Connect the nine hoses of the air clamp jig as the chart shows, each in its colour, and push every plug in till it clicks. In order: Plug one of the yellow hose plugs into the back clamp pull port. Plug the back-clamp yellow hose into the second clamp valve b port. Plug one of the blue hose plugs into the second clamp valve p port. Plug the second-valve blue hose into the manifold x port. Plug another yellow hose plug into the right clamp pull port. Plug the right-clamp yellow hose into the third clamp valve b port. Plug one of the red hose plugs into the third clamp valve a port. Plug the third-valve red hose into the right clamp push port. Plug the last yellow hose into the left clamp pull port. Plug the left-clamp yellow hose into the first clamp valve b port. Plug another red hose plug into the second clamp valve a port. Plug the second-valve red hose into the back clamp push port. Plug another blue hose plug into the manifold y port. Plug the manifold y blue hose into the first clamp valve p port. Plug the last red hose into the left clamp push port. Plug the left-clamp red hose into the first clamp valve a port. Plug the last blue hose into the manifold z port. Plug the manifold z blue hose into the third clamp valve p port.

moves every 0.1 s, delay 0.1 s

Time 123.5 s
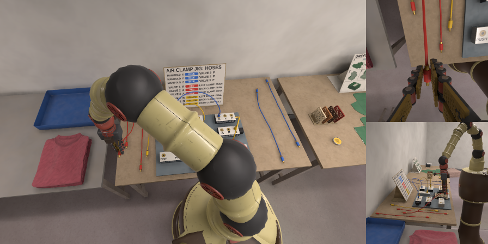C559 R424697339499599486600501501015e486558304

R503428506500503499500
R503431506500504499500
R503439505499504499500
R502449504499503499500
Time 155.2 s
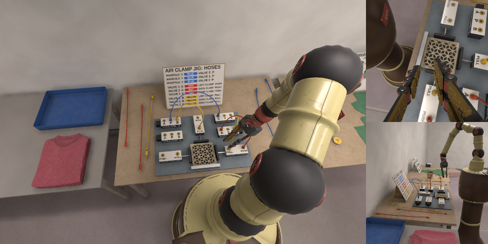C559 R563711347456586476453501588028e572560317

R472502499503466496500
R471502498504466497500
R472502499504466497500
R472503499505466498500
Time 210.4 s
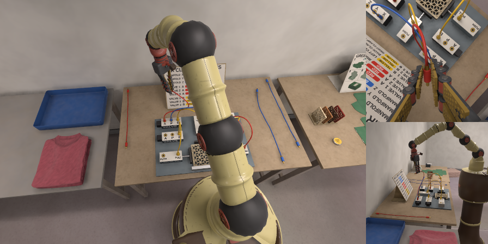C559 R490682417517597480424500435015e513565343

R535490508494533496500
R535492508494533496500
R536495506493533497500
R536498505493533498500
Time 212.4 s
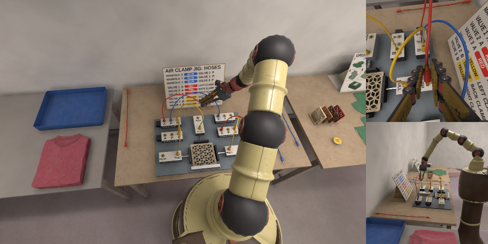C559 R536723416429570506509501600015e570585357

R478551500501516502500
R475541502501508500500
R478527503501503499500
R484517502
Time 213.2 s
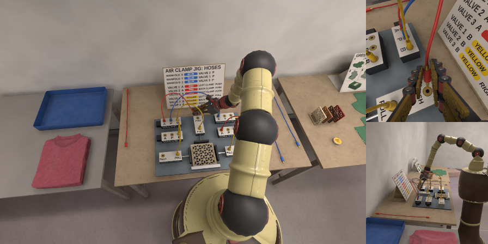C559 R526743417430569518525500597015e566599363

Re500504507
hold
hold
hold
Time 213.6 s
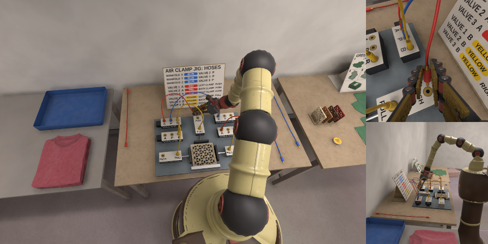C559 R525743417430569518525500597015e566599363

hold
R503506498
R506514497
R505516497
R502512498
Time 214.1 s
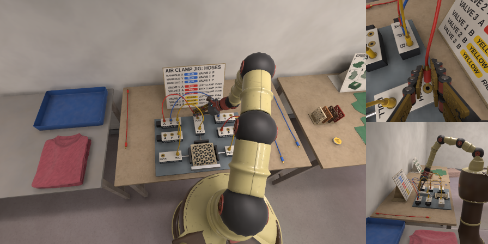C559 R527749417429568518525501597015e567604364

R500506499
hold
hold
hold
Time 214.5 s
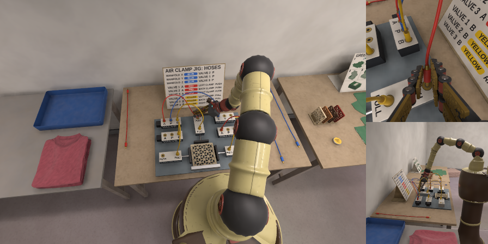C559 R528750417430569518525501597015e568605365

hold
R501500498
R503501497
R507501496
R510500495
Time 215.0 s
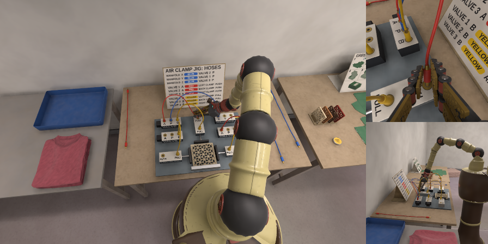C559 R529750416428567518525500597015e570606365

R512500495500500499500
R512502495
R509505495
R504507497
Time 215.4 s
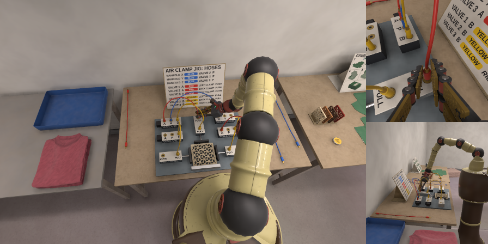C559 R532750416428567518524500597015e572607364

R500507498
R498509498
R497510498
R497509498
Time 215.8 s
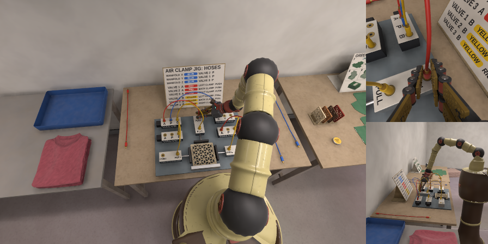C559 R532752416428568518524500597015e572608366

R497507498
hold
hold
R499501499
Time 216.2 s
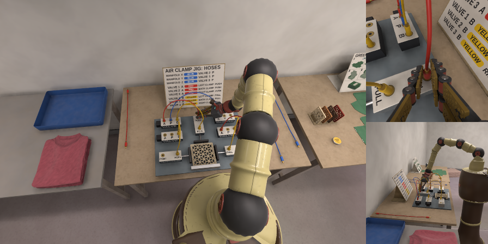C559 R532752417428567518524500597015e571608366

R500497500
R500496500
hold
hold
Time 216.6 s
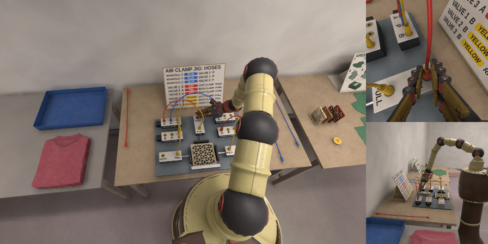C559 R532751415429568517524501597015e571607364

hold
hold
R501495500
R501494501
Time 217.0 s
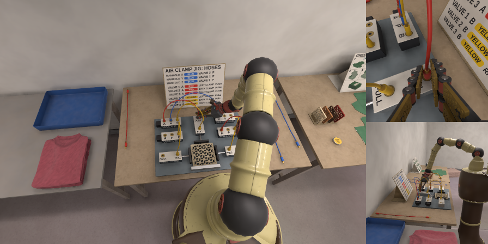C559 R532751415429568517524501597015e571607364

hold
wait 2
R499498498500500500500
hold
hold
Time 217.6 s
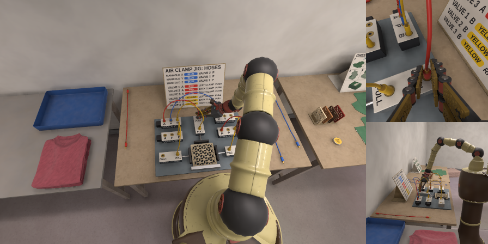C559 R532752415429568517524501597015e571607364

hold
R499498499
hold
hold
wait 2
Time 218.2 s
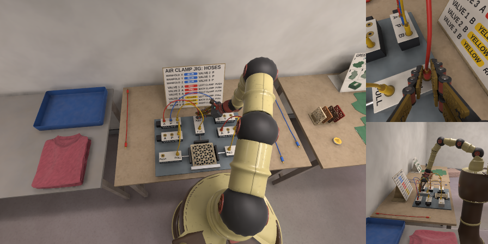C559 R532752415429569517524501597015e571607364

hold
hold
hold
R499498499500500500514
R499498499500500500513
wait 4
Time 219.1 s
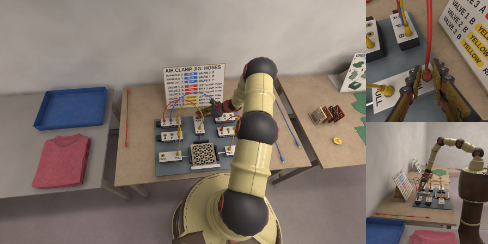C559 R532751415429569517524501597028e571607364

R501497498
R509487497501500500500
R519474496
R530461493
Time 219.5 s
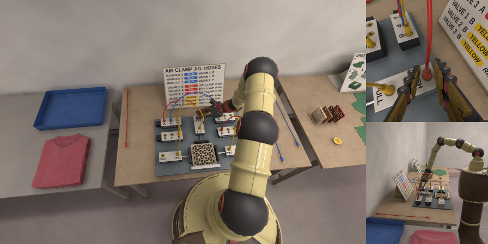C559 R535748415429568518525500597028e574603362

R537454489
R541450488500500500500
R543450489
R543450489
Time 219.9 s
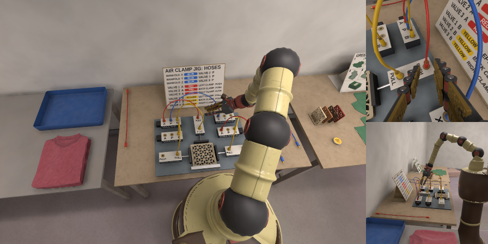C559 R550730411430569519525500597028e583587353

R543451488
R545453487499501499500
R547456485498505497500
R551463482497510493500
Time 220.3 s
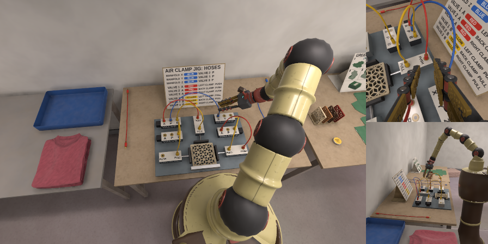C559 R571709405432570521529500596028e590572341

R556472479496515489500
R558485475493520486500
R560496473491523485500
R559507471490524485500
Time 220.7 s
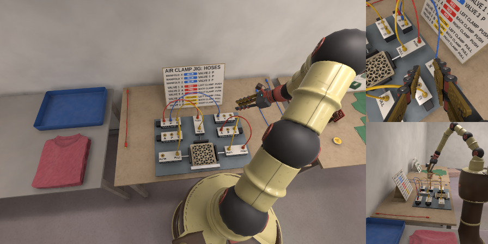C559 R592702398449581529549500587028e593559328

R558515470489524485500
R556520469487524486500
R554523468486525487500
R553524466485525488500
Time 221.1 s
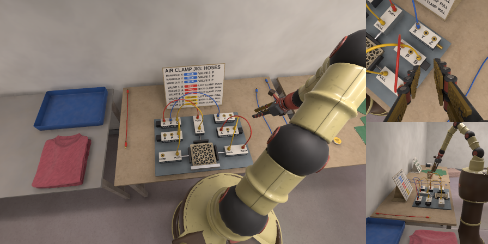C559 R616709386475593528576501565028e597557322

R551526464484525489500
R550527463483524490500
R548528462483524491500
R546529461483524493500
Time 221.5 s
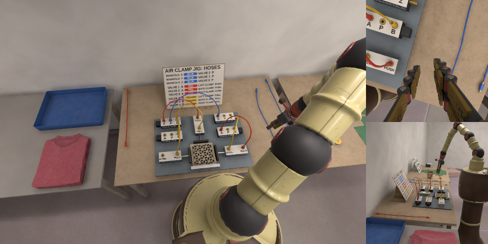C559 R637720371494599511594501535028e604563324

R544530459483524495500
R542533459485520496500
R539535462488514497500
R531536468493508498500
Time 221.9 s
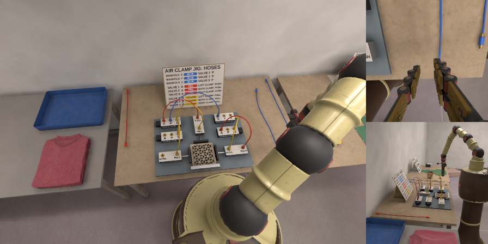C559 R655733355499600491600501505028e616577324

R524534476497504498500
R513529485
R505522494
R500512498
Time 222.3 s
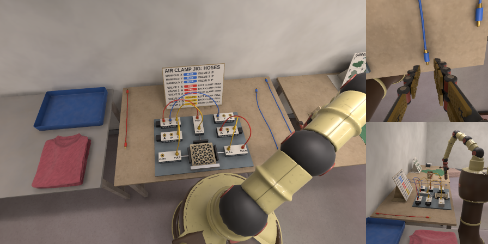C559 R663747347499599486600501499028e622588324

hold
hold
hold
hold
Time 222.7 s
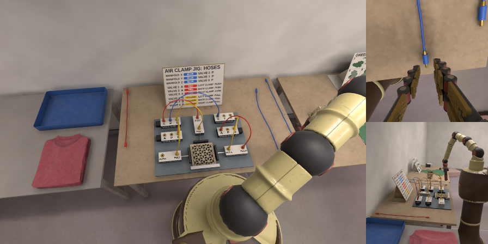C559 R663749346500599486600500499028e623588324

hold
hold
R498499499
hold
hold
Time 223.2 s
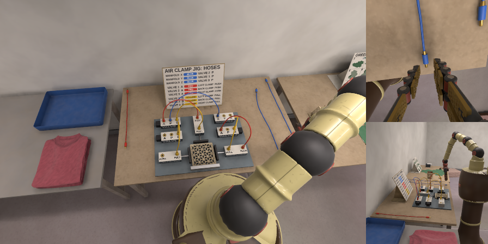C559 R663749347500599486600500499028e623589325

hold
R498512500500498500500
R497526501500495500500
R496536501500494500500
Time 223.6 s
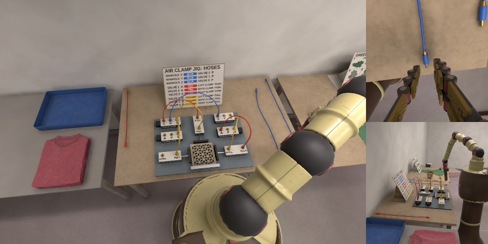C559 R663755347501599486600500502028e624593326

R497534501500495500500
R498526500
R499516499
R499507499
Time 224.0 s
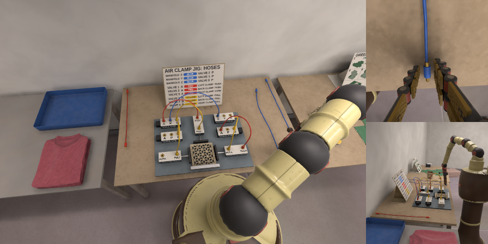C559 R662767347501599486600500507028e626603328

hold
hold
R499500499500500500472
hold
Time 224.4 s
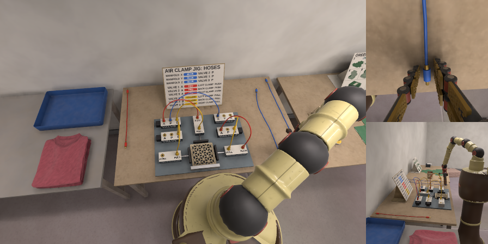C559 R662767348501599486600499507028e626604329

hold
hold
hold
hold
hold
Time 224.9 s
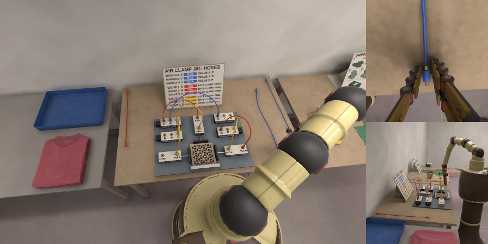C559 R662767348502599486600499507016e626604329

hold
hold
hold
R499491497
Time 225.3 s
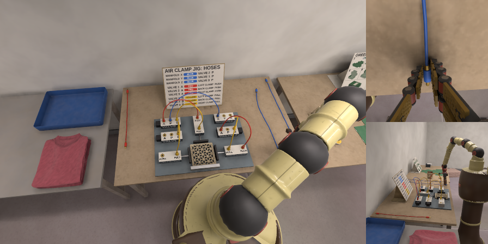C559 R662767348501599486600499507015e626604329

R500478495
R504461489
R507446480
R511440470500499500500
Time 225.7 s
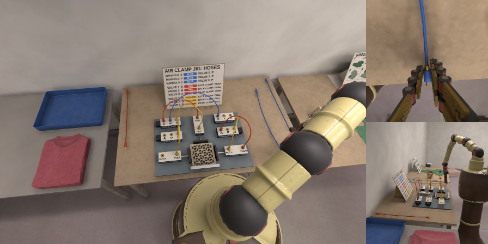C559 R663754343502599486600499507015e624591323

R514440462499498501500
R516445457499497501500
R518449458499496501500
R516453460499495501500
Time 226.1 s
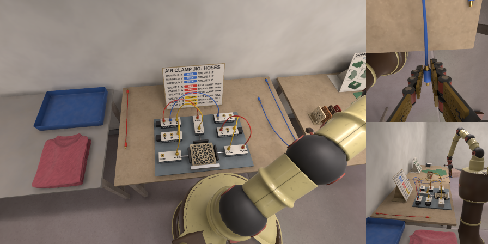C559 R671729326502599487599500512015e623572309

R515456463499494500500
R513457468499494500500
R511458473499493500500
R509459480499494500500
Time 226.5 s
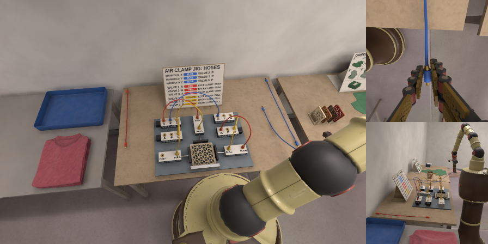C559 R676712314504599487598499521015e619559298

R507461487499494500500
R504465495499495501500
R501470502500496501500
R497476511500496500500
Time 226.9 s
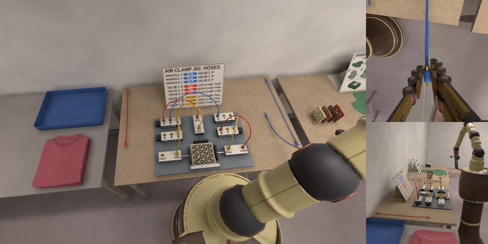C559 R677700313504599487596500527015e613551293

R493483519500495500500
R488490527500494500500
R483496533500494500500
R479498539500493500500
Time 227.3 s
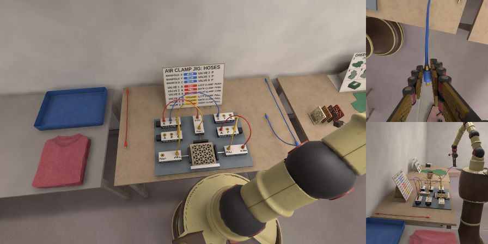C559 R673695324505599487594500535015e608549298

R474498544500493500500
R470495548501493500500
R466493550501493500500
R463490550501492501500
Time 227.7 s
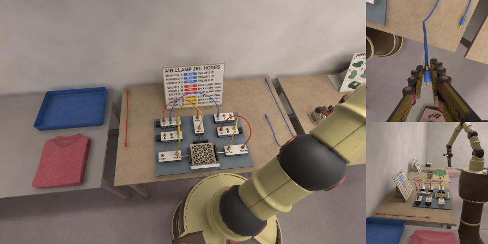C559 R661694343507599487590499544015e601549307

R459487549501492501500
R457484548501493501500
R455480546501493501500
R454478544501493501500
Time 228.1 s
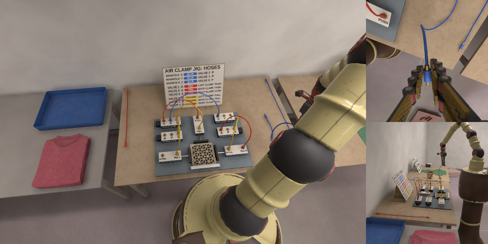C559 R644689364508599487584500554015e590547315

R453478542502493501500
R452484540505493504500
R452493538510493509500
R453506535515493513500
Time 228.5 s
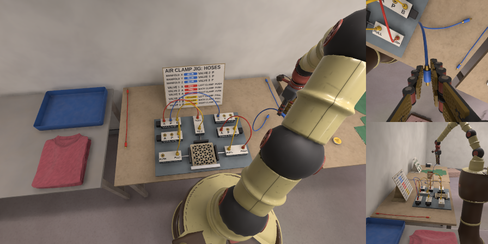C559 R625683381505600494578500562015e581544318

R454519534518493516500
R455532533519493518500
R456542532519493518500
R458549531519494518500
